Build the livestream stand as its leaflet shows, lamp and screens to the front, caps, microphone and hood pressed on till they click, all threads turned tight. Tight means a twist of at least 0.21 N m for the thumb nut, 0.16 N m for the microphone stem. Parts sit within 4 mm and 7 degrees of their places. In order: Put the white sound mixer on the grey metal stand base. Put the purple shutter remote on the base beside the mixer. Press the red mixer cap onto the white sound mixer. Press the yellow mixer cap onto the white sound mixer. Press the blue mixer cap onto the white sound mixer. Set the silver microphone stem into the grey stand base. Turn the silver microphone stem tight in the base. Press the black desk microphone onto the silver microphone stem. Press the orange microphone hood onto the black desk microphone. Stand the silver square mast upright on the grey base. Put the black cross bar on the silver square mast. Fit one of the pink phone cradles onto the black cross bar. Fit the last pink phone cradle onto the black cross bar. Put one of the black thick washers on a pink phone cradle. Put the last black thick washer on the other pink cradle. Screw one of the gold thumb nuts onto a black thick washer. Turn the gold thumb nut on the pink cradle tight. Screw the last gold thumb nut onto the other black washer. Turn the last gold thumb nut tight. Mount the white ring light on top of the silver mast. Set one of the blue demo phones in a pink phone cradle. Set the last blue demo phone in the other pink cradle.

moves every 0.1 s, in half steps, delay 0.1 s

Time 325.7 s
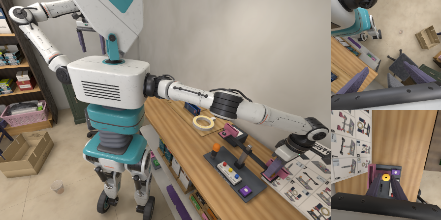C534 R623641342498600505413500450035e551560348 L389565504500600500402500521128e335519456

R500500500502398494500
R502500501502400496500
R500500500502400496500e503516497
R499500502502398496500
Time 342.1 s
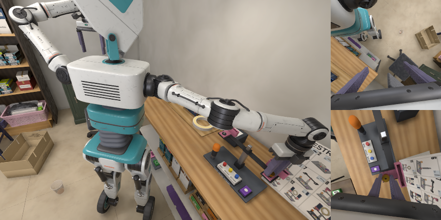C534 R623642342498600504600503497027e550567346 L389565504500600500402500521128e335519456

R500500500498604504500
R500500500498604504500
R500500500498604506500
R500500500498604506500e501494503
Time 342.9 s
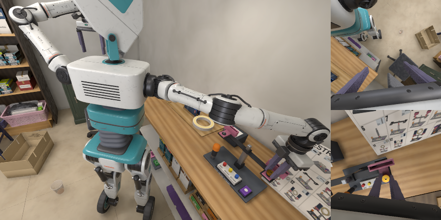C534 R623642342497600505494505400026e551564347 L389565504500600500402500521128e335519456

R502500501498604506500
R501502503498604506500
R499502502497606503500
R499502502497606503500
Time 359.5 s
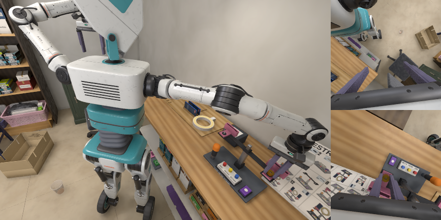C534 R623642342498600505430495572025e552557350 L389565504500600500402500521128e335519456

R502502501498520499500
R502502501500522500500
R503502499500524500500
R502502501500524500500
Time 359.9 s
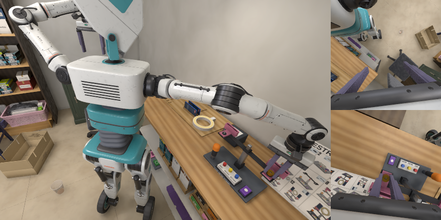C534 R623642342498600504438495578025e552556350 L389565504500600500402500521128e335519456

R504502502498522499500
R504502502498514499500
R504502502500508500500
hold
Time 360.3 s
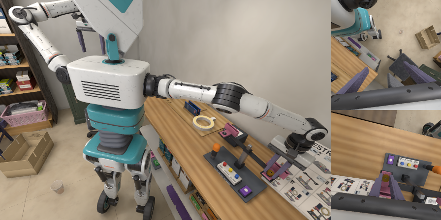C534 R623642342498600504449495586025e553555351 L389565504500600500402500521128e335519456

hold
R502502501501502498512
hold
hold
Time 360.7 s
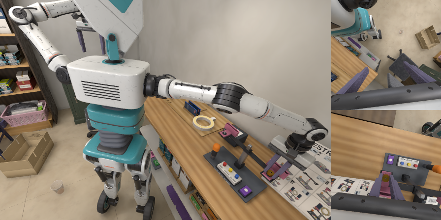C534 R623642342498600504450495586025e553555351 L389565504500600500402500521128e335519456

hold
R501496498
R501478498
R500460504
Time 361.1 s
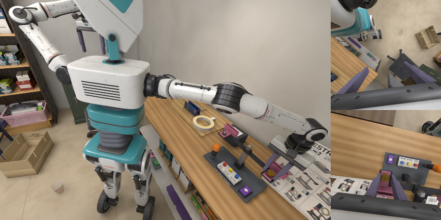C534 R623642342498600505450495587037e553555351 L389565504500600500402500521128e335519456

R498448525498492499500e488470502
R496444550498482499500e486464503
R496462575499474497500
R495488594501470498500
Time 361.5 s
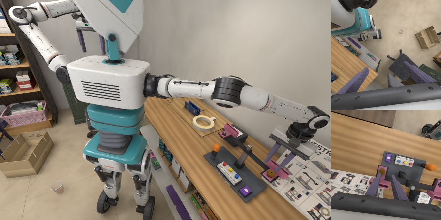C534 R623631348499600503445496583037e551549351 L389565504500600500402500521128e335519456

R495500598500468500500
R497502588500470500500
R498500566501478498500e506498507
R497500542501486498500
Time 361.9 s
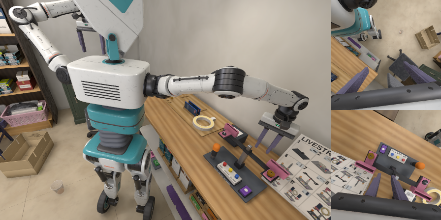C534 R622630368499600502427498568037e551543355 L389565504500600500402500521128e335519456

R498500521500492500500
hold
hold
hold
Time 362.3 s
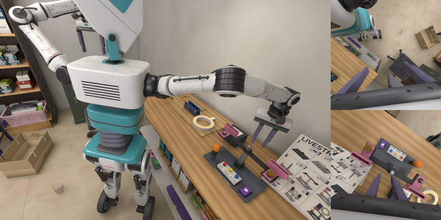C534 R622630374499600502422498562037e552543355 L389565504500600500402500521128e335519456

hold
B500500505
B500500513
B500500523
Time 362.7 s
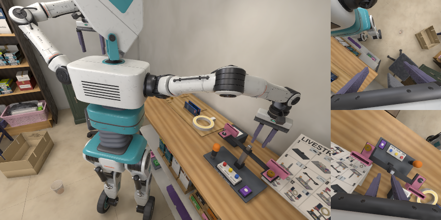C534 R622630375499600502422498562037e552544356 L388565503500600500402500520128e335519455

R501500503 L498500499 B500500531
B500500540
B500500548
B500500555
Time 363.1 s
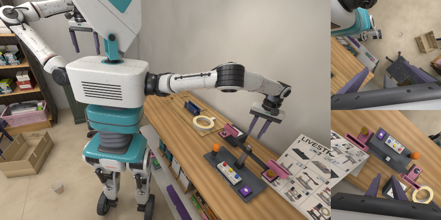C534 R624630393499600502416498555037e556544366 L380565498500600500401500511128e331519445

R499498502 B500500560
L498500499 B500500566
B500500571
B500500575
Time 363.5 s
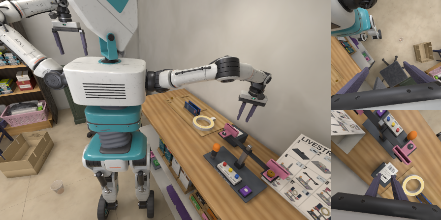C534 R623630427499600502408498538037e562543389 L363565485500600500400500492128e325520424

B500500577
B500500578
B500500579
B500500579
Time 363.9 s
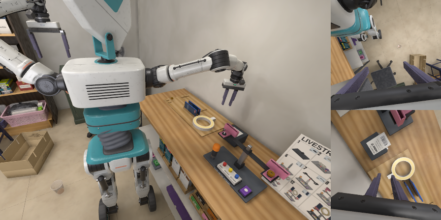C534 R613630470498600501401498515037e562543418 L347565464500600500405500469128e324520396

B500500577
B500500573
B500500569
B500500565
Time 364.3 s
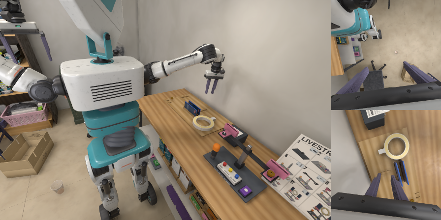C534 R593630510498600501400498491037e556543447 L335565440500600500415500447128e330520369

B500500559
B500500552
B500500545
L500500502 B500500538
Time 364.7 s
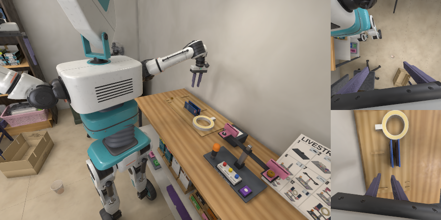C534 R571630536498600500404498473037e546543468 L331565420500600500427500432128e339520349

R502502500 B500500529
B500500520
R502500500 B500500511
R502500498 L500500502
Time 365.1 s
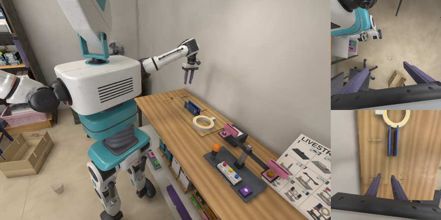C534 R558630548498600500407498464037e540543478 L330565410500600500433500425128e345520340

hold
hold
hold
R489512505500496500500
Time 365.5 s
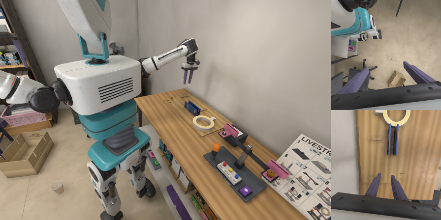C534 R557630548498600500407498463037e540543478 L330565410500600500434500425128e345519339

R475528513500490500500
R460544521500484498500
R447556526500480498500
R441564529500476498500
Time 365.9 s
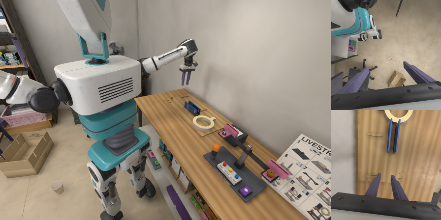C534 R552636551498600500410498457037e539545481 L330565410500600500434500425128e345519339

R437568529502474500500
R437568531502474500500e495532541
R439568531500476498500e491534545
R448570524500482498500e489534546
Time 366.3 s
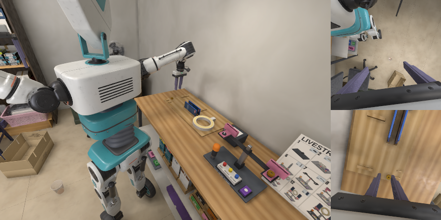C534 R538650558499600500420499440037e538550490 L330565410500600500434500425128e345520339

R464568516500486500500
R481554510502492500500
R494536505
R500518500
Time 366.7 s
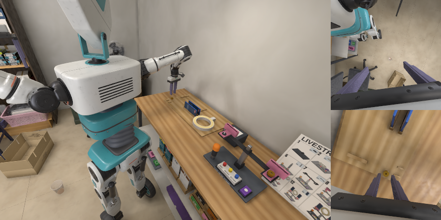C534 R530665562500600500427500431037e536557499 L330565410500600500434500425128e345519339

hold
hold
hold
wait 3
R500512500
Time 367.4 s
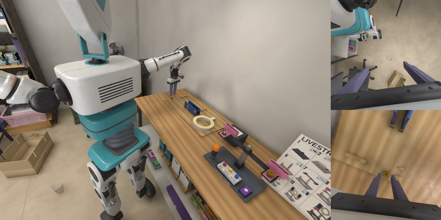C534 R530667562500600500427500432037e535558500 L330565410500600500434500425128e345519339

R498524500
R498534500498498500500
R498538500
R500532500500500500500
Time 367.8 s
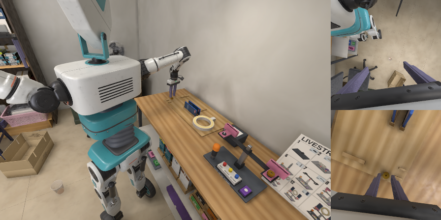C534 R530672562500600500428500431037e534560502 L330565410500600500434500425128e345519339

R500522500
hold
R500502500
hold
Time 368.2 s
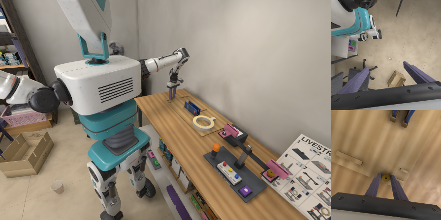C534 R530677562500600500428500431037e533562504 L330565410500600500434500425128e345519339

R500500500500500500481
hold
hold
hold
hold
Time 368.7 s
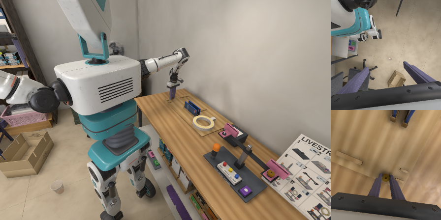C534 R530677562500600500428500431027e533562504 L330565410500600500434500425128e345519339

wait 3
R500484500
R498464498
R494442497e515478470
R487424493500498502500
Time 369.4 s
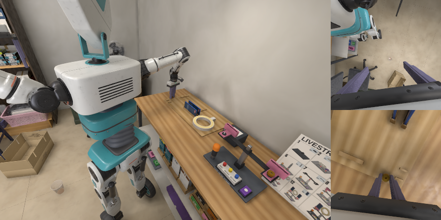C534 R529673562500600500428500431027e534560502 L330565410500600500434500425128e345519339

R479416490
R470414487498496500500
R466414488498494502500
R466414486e506474467
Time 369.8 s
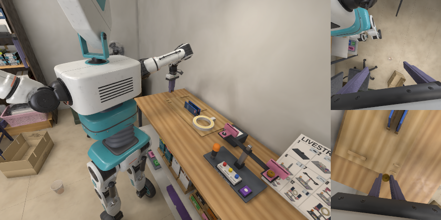C534 R525655560500600500429500430027e537552494 L330565410500600500434500425128e345519339

R464414486500496502500e505478469
R464416486500494502500e501478476
R468422487498494502500
R473430489498496502500
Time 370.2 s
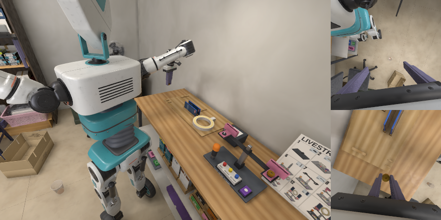C534 R517636557499600500432499427027e538546487 L330565410500600500434500425128e345519339

R479448492
R485468494
R492486497500498502500
R498496500
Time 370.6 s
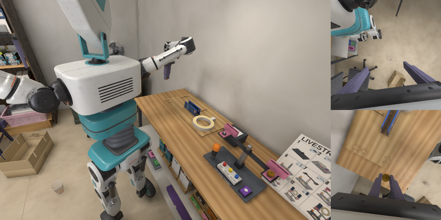C534 R512624555498600500433499426027e537542485 L330565410500600500434500425128e345519339

hold
hold
hold
B500500496
B500500488
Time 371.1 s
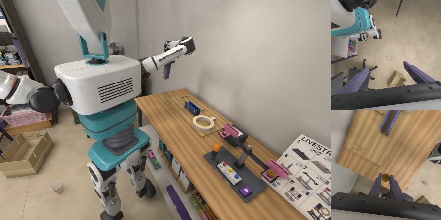C534 R512623555497600500434498425027e537542484 L330565410500600500434500425128e345519339

B500500480
R502500500 B500500472
L500500502 B500500465
B500500458
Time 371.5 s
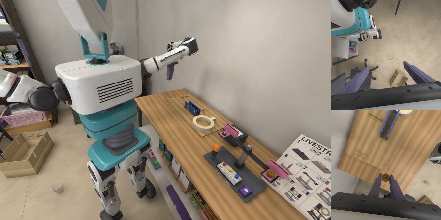C534 R521623550497600500430498429027e541542479 L330565416500600500430500429128e341519345

R502500500 B500500451
B500500445
B500500439
R499500498 B500500434
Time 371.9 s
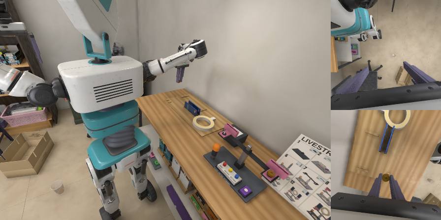C534 R542623536497600501420498440027e551542462 L333565433500600500420500440128e334519361

L501500502 B500500430
R502500499 B500500426
B500500423
B500500421
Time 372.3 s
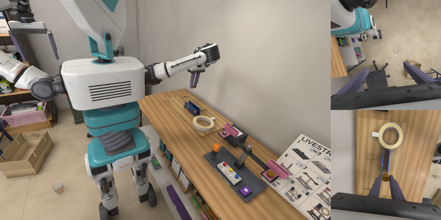C534 R567623511497600501409498459027e561542437 L342565455500600500409500459128e326519385

R499500498499502498500 B500500420
B500500420
B500500421
B500500422
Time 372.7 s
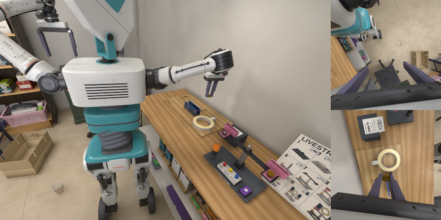C534 R589623476498600501401499484027e564542406 L357565478500600500401500483128e325519414

B500500423
B500500426
B500500430
B500500435
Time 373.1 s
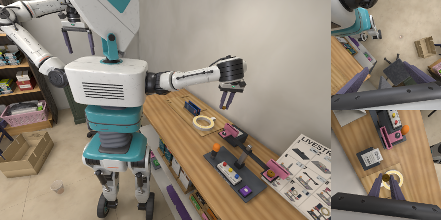C534 R602623439499600502400498508027e561542377 L376565496500600500400500507128e330519441

B500500440
B500500445
R501500503 L498500499 B500500451
B500500458
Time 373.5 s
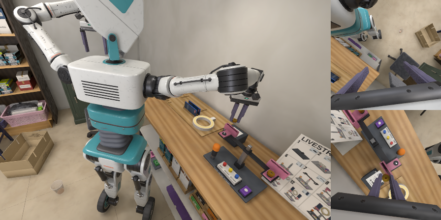C534 R605623407499600502404498527027e553542354 L395565507500600500403500526128e339519462

B500500466
B500500473
R499498502 B500500481
L498500500 B500500489
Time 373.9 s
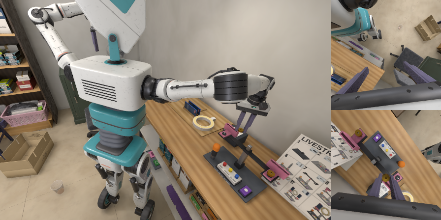C534 R604623389499600502407498537027e547542342 L406565511500600500407500537128e345519473

R500500502500498502500
hold
R500500502500500500500
hold
